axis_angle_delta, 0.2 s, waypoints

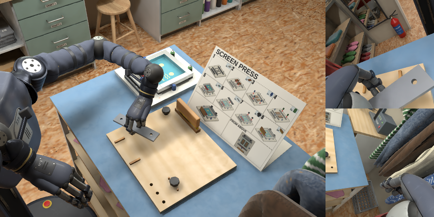R 362 -200 1199, 0 0 -100, 100 0 0, 96, tips 15 -12 123, 21 106 124, 4 106 125, -13 107 122, -28 104 102. L 430 244 938, -1 -2 -100, 40 92 -2, 39, tips 15 -20 124, 23 -73 125, 6 -74 125, -10 -41 57, -22 -41 52. Base. Camera 659 -585 1933, -10 68 -72, 99 15 0

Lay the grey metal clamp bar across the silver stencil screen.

right position: 0.0 -0.1 0.0; thumb: 0.0 0.0 0.0
left position: 1.2 5.2 1.0; rotation: 0.00 0.00 1.00 15.6; gripper: 2.5; thumb: 0.1 -1.7 -0.4; index: -0.1 0.9 -0.2; middle: -0.1 0.9 -0.2; ring: 0.0 -0.1 -0.1; little: 0.0 0.0 -0.1
base: 0.0 0.0 0.0
